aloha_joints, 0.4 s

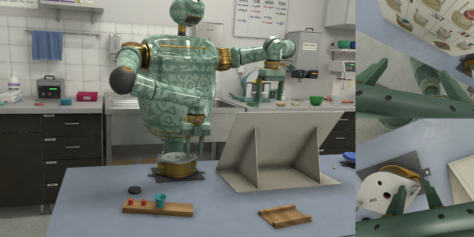R joints 78 30 -103 116 -140 94 82, 342 -94 86, 0 0 -100, 35 94 0, 38. L joints 114 56 -103 121 136 -107 97, 384 240 296, 0 0 -100, 0 -100 0, 110. Torso joints 426. Base. Camera 1243 -685 443, -85 48 -20, 48 87 4
[1.985, 0.980, -1.792, 2.116, 2.365, -1.859, 1.701, 1.00, 1.358, 0.527, -1.790, 2.031, -2.442, 1.636, 1.435, 0.34, 0.426, 0.000, 0.000, 0.000]

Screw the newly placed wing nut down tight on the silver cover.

[1.983, 0.981, -1.792, 2.116, 2.363, -1.858, 1.700, 1.00, 1.511, 0.485, -1.963, 2.029, -2.303, 1.459, 0.658, 0.34, 0.427, 0.000, 0.000, 0.000]
